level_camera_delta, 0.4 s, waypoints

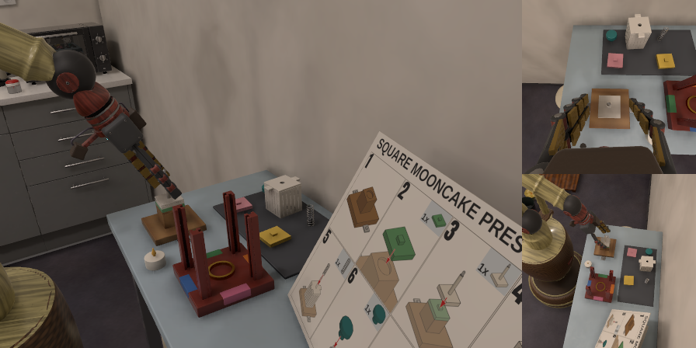R -225 380 843, 40 88 25, 53 0 -85, 80. Camera 486, -3 41 91, 100 7 0

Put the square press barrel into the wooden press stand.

R492470493500500500500
